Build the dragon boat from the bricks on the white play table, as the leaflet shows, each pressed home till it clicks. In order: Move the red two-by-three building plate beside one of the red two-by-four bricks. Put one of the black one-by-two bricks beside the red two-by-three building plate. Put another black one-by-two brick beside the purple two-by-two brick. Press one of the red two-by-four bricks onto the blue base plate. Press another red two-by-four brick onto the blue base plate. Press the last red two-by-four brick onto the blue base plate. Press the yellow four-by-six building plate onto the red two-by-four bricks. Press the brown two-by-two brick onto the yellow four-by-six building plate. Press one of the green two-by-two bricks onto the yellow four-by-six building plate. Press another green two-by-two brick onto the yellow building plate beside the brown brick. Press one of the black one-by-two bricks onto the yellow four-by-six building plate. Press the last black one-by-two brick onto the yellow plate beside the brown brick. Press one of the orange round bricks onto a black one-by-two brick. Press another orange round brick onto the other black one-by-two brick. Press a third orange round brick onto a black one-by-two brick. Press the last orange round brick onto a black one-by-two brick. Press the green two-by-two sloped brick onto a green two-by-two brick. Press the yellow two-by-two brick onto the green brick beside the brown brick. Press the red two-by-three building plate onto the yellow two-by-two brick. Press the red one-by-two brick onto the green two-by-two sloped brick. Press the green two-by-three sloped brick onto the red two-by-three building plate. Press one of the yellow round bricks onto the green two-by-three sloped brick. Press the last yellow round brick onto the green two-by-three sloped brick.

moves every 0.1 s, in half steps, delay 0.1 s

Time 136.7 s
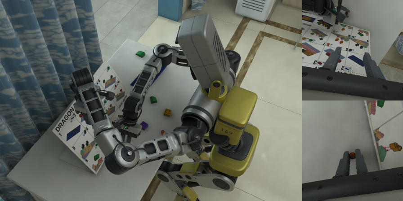C552 R468810430479586454410502544014e512751518 L443746424500600500464500407053e476718366

R524476598509540487500e524442567
R528480611511548488500
R530484615511550488500
R530482617510550489500
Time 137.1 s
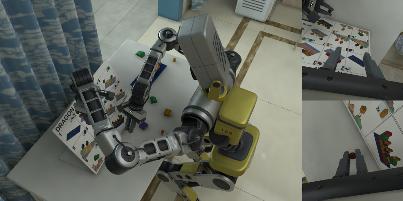C552 R474805452473591468430504571014e519739533 L443746424500600500464500407053e476718366

R529484619511552492500
R529486619509552496500
R529488619508552497500
R530488619507554499500e561470556
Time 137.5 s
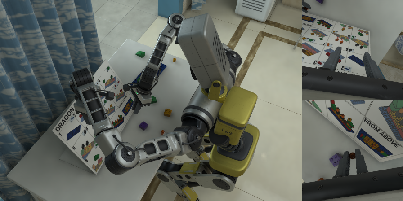C552 R479802475468593483458502591014e527732544 L443746424500600500464500407053e476718366

R530488619506554501500e566472555
R530488619505552503500e570482552
R529490619505552507500e574490552
R529490619504552509500e575496546
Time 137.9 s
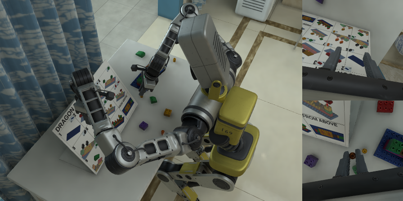C552 R486799504461592503501498600014e546727560 L443746424501600500464500407053e476718366

R529492619503552511500e579502543
R530492617504550513500e581510540
R528496607503546515500e578514536
R525498592502540514500
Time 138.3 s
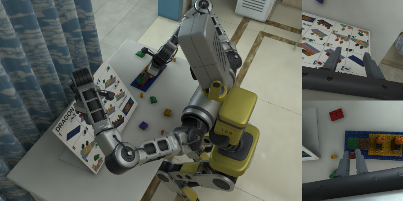C552 R493798529456588520538498593014e564729569 L443745424500600500464500407053e476718366

R519506573502530510500
R511518548501520507500
R507518526500510504500
R503510508501504503500
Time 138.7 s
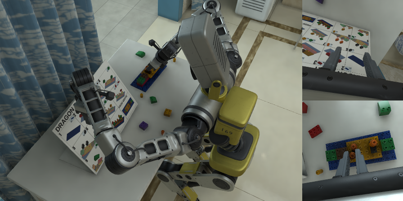C552 R495800540455585527553501585014e572733572 L443746424500600500464500407053e476718366

hold
R500500500
hold
R499500502
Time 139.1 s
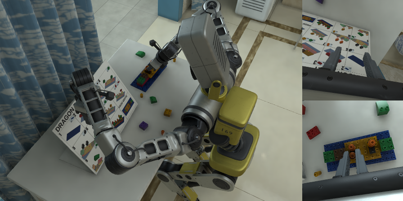C552 R496800540455585528553501585014e571733572 L443746424500600500464500407053e476718366

R495504502501500498500
R495506502
R496506503
R498504504
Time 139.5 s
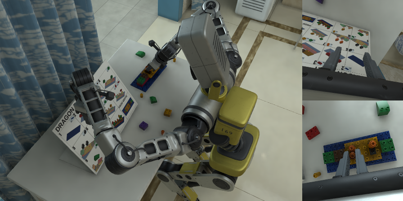C552 R495801541455585528553500585014e570734572 L443746424500600500464500407053e476718366

R497504501
hold
R501502498
R503502499
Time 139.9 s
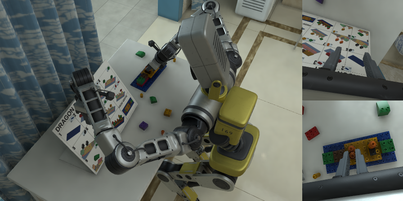C552 R495802541455585528553500585014e570734572 L443746424500600500464500407053e476718366

R502502501
R501506503
R498514504
R499514502
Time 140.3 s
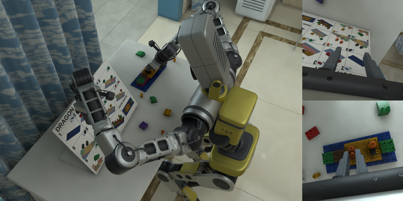C552 R495802541455584528553500585014e570734572 L443745423500600500464500407053e476718366

R500508500
R500504500
R500502500
hold
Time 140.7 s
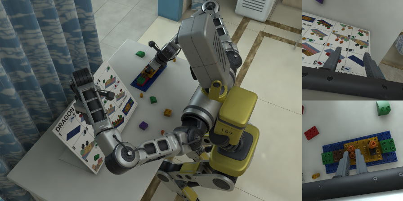C552 R495802541455585528553500585014e570734572 L443746424500600500464500407053e476718366

hold
R500502500500500500523
hold
hold
hold
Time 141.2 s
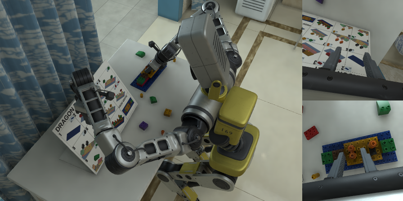C552 R495803541455585528553500585037e570734572 L443746424500600500464500407053e476718366

R500484500e504486497
R499456497e509472496
R504450471498498495500
R512468430495496488500
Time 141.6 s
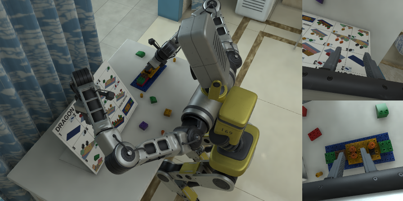C552 R495796538456586527553500585037e570730571 L443745424500600500464500407053e476718366

R518490397493494483500
R523502381490494479500e414468458
R523510377490494479500e409472450
R522512379490494481500e409482441
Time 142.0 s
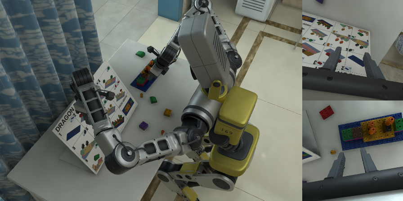C552 R500795514467592520549498587037e553723562 L443746424500600500464500407053e476718366

R522514379490494481500
R522514376490494481500
R522516376488494480500
R522518379488494480500
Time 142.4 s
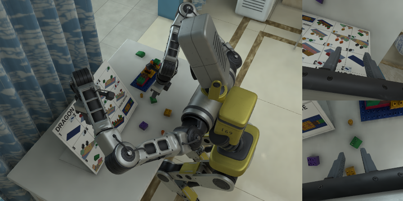C552 R505798487481597512544497590037e533723547 L443746424500600500464500407053e476718366

R522520379488494480500
R521522380490492481500
R520522391489494483500e449524420
R518522404489494486500
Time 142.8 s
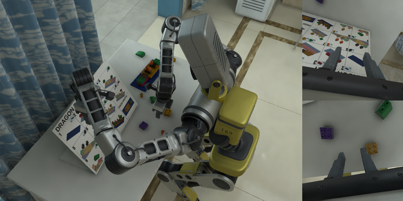C552 R510803462495600504540498592037e519728528 L443746424500600500464500407053e476718366

R514526426492496489500
R509530453494498495500
R504526475496498498500
hold
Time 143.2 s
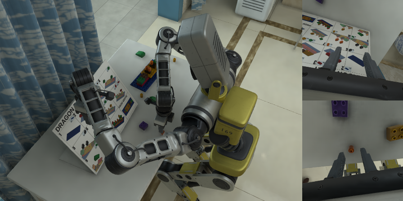C552 R512809450500600500538500593037e515733519 L443746424500600500464500407053e476718366

R499502497498500499500
hold
hold
R500518500
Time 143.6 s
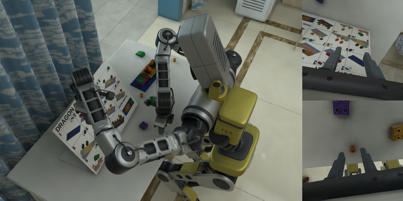C552 R512809450501600500538500593037e515733519 L443746424500600500464500407053e476718366

R500536500
R500538500
R500528500
R500518500
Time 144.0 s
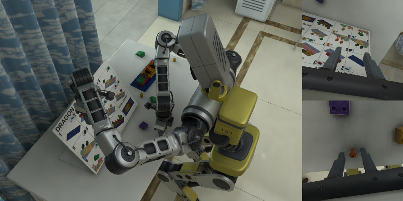C552 R512816450501600500538500593037e514736518 L443746424500600500464500407053e476718366

R499508502
R499504502
hold
hold
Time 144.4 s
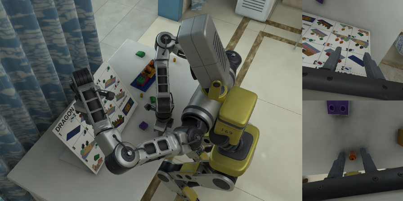C552 R512817450500600500538500593037e513738518 L443746424500600500464500407053e476718366

hold
R501500498500500500462
hold
hold
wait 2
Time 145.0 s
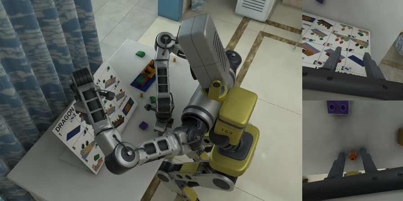C552 R512817450500600500538500593037e513738518 L443746424500600500464500407053e476718366

hold
hold
hold
R499486506
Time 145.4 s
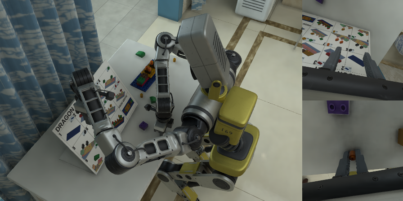C552 R512817450500600500538500593015e513738518 L443746424500600500464500407053e476718366

R499462515
R497450537500502500500
R495452567500504500500
R491458595500504500500
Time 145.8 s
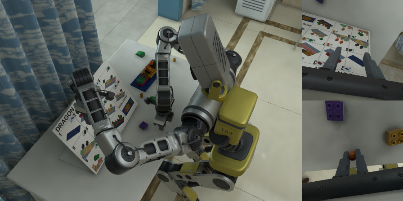C552 R511809456500600499538500592015e516734523 L443746424500600500464500407053e476718366

R491464608500506500500
R491470613501506498500
R489474616501506498500
R489478616503506499500
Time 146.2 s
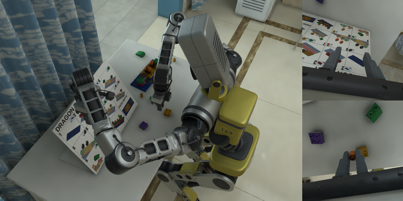C552 R509802479500600499542501591015e528730544 L443746424500600500464500407053e476718366

R489480616502506501500
R489484616500506500500
R490486619501506498500
R490488619503506499500e579506543
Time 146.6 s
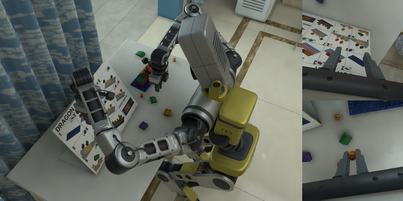C552 R507798505500600499546501589015e546731562 L443746424500600500464500407053e476718366

R489490616502506501500e575506534
R489494616502506501500e565512527
R489500616e556518522
R492506606500504500500e542518515
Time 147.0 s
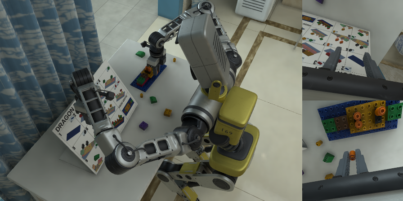C552 R504796534500600499550501587015e566734571 L443745424500600500464500407053e476718366

R492514593500506500500e533512510
R494522569e515514506
R494530542502502501500
R497528519
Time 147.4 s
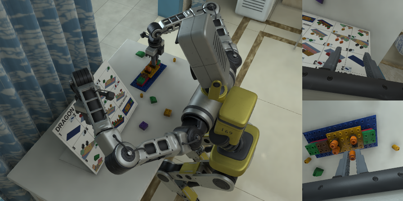C552 R503801549500600499553501585015e570738573 L443746424500600500464500407053e476718366

R499514506
hold
hold
R499502502501500498500
R496504503
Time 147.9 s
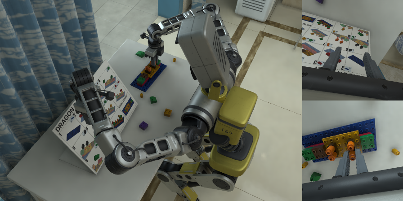C552 R503802550500600499553500585015e570739573 L443746424500600500464500407053e476718366

R496506503
R496506503
R497506501
hold
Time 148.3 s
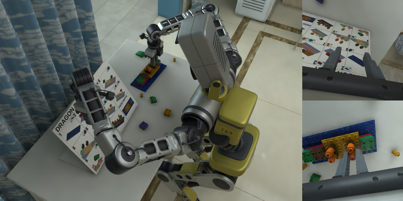C552 R502804551501600500553500585015e570739573 L443746424500600500464500407053e476718366

hold
R501502498
R500504500
R501504503
R499508502500502500500
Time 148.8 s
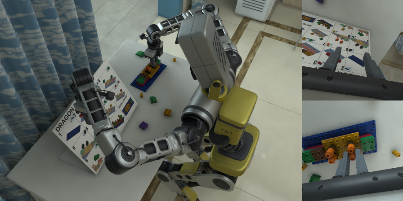C552 R502804551501600500553500585015e570739573 L443746424500600500464500407053e476718366

R500514500
R498508499
R500502500
hold
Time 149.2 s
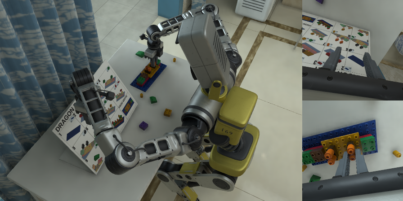C552 R502805551501600500554500584015e569739573 L443746424500600500464500407053e476718366

hold
R500502500500500500538
hold
hold
hold
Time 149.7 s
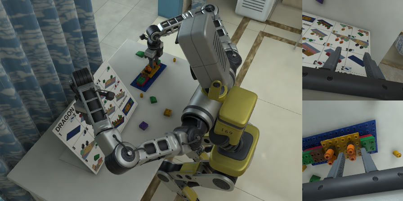C552 R502805551501600500554500584052e569740573 L443746424500600500464500407053e476718366

R498494499
R500472500
R501450494500498500500
R500448469500486500500
